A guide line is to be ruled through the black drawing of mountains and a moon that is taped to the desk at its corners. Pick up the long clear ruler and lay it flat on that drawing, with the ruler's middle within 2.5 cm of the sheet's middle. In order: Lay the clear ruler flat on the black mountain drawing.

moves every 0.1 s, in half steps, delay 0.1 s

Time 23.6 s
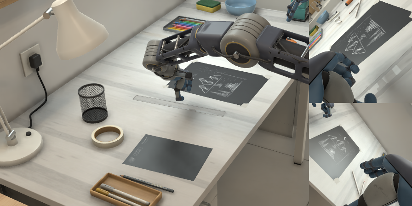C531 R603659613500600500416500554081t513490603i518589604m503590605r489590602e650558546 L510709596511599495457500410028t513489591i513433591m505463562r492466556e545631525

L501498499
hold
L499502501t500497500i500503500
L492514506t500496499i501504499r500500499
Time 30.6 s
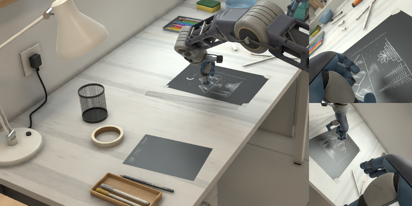C531 R603659613500600500416500554081t513490603i518589604m503590605r489590602e650558546 L531710618512599495466500406027t512488591i513433592m505463563r492466555e555628537

L471498449499506499500
L476502456499506499500
L479502465
L489502477
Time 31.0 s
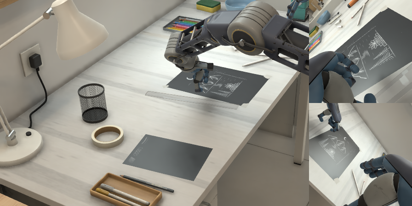C531 R603659613500600500416500554081t513490603i518589604m503590605r489590602e650558546 L524710607513599495461500408028t513489591i513432591m505463563r492466555e550626530

L496500490
hold
hold
hold
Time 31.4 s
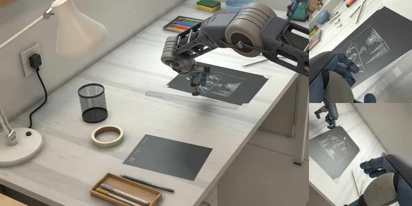C531 R603659613500600500416500554081t513490603i518589604m503590605r489590602e650558546 L523710604513599494461500408028t513489591i513432591m505463563r492466555e548626528

L487508504t500498500i500501500
L470518510t500496500i500504500m500500499r500500499
L468526513t500498500i500503500m500500499r500500501
L473528510501502499500t500498500r499500500
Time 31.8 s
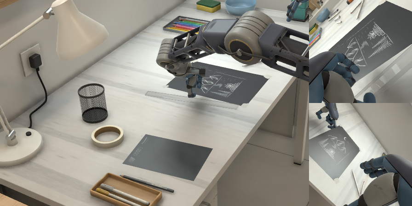C531 R603659613500600500416500554081t513490603i518589604m503590605r489590602e650558546 L518713606513599494461500408025t512487591i513434591m505463562r492466555e548632530

L483528506t501494499i501506499m500500498r500500498
L492526503t501500500i500501500m500500501r500501500
L497520500i500499500m500500501r500500501
L500518497
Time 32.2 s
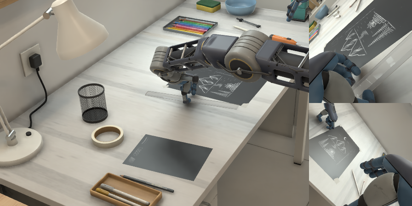C531 R603659613500600500416500554081t513490603i518589604m503590605r489590602e650558546 L515720607513599495460500408020t513484590i514438591m505463562r492467554e549645533

L501514499
L501514499
hold
Lt498501501
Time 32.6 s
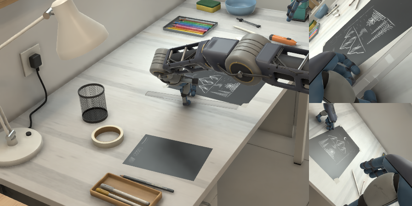C531 R603659613500600500416500554081t513490603i518589604m503590605r489590602e650558546 L514721608513599495460500408023t515485590i514436591m505463562r491466556e549648533

Lt497502501i499499501
hold
Lt498496501i500504501
hold
L504514496500500500500t499496501i501504501
L504514496i500504501
Lt499497501i500504501
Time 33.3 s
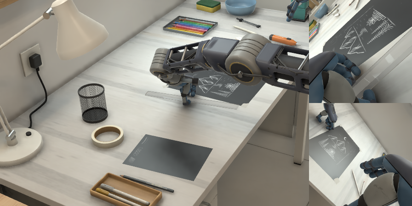C531 R603659613500600500416500554081t513490603i518589604m503590605r489590602e649558546 L514721608513599495460500408020t515484590i514439591m505463562r491466556e549648533

L504514496i500504501
Lt499502501i501504501
Li501504501
Li501504501
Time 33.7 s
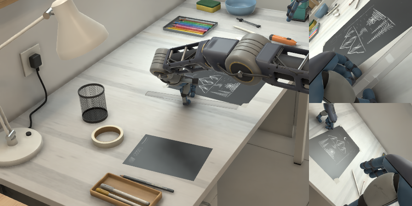C531 R603659613500600500416500554081t513490603i518589604m503590605r489590602e650558546 L514721608513599495461500408017t515483590i514443591m505463562r491466556e549648533

Li500504501
Li500504501
Lt499498501i500501500r500500499
Lt499494500i500504498m500500498r500500498
Lt500490499i501507497m500500497r500500497
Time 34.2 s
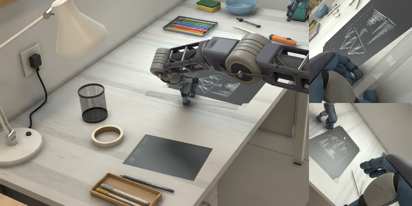C531 R603659613500600500416500554081t513490603i518589604m503590605r489590602e650558546 L514721608513599495460500408017t514484590i515447591m505463562r491466556e549648533

Li502509496
Li502510496m500500497r500500498
Lm500500497r500500498
Lr500500498
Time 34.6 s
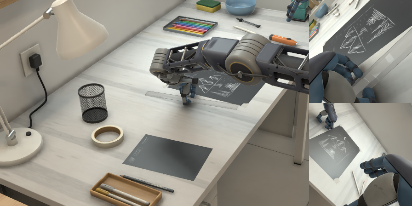C531 R603659613500600500416500554081t513490603i518589604m503590605r489590602e650558546 L514721608512599495461500408014t515481590i515445591m505463559r491466553e549648533

hold
Lm500500497r500500498
L506504497
L506496497
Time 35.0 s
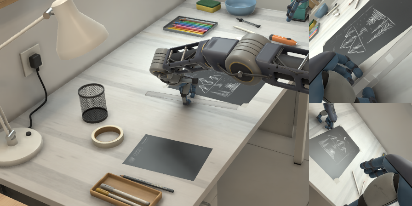C531 R603659613500600500416500554081t513490603i518589604m503590605r489590602e650558546 L514721607512599495460500408014t515481590i515444591m505463556r491466550e549648533

L506488497m500500498r500499498
L504482499t500494497m500499498
L501474499t500497497i501507497r500499498
L501472499t500500498i500505498
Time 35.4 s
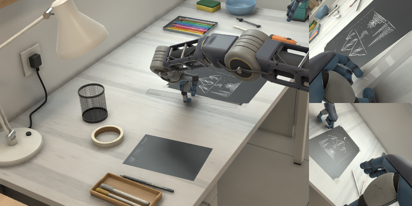C531 R603659613500600500416500554081t513490603i518589604m503590605r489590602e650558546 L515718607513599495460500408014t514480592i515445592m505463553r491465548e548645533

L501482499r500499499
hold
Lm500500501
hold
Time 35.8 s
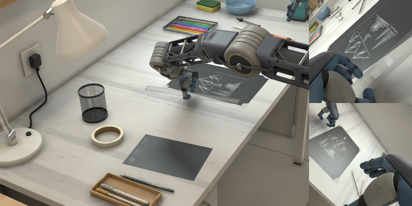C531 R603659613500600500416500554081t513490603i518589604m503590605r489590602e650558546 L515715607513599495460500408015t514482591i515446591m505462553r491464547e548642532

L503496500
L509492506
L516488513500498500500
L521486521
L527488527500496500500
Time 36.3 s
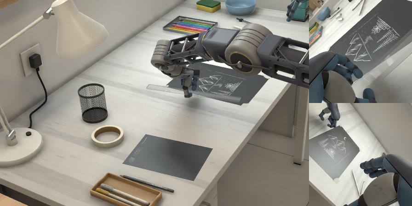C531 R603659613500600500416500554081t513490603i518589604m503590605r489590602e650558546 L516714609513599495461500408015t514482591i515446591m505462554r491464547e549640533

L534490534500494500500
L540490539500494500500
L543494542500492500500
L546498545501490501500
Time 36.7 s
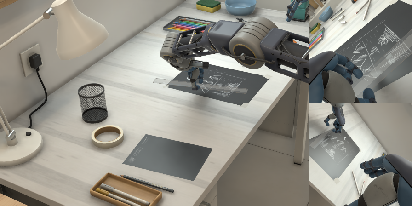C531 R603659613500600500416500554081t513490603i518589604m503590605r489590602e650558546 L523712617513599495464500407015t514482591i515446591m505462554r491464547e552638537

L543502545501490501500
L541504541500492500500
L537506536500494500500
L531508531500496500500
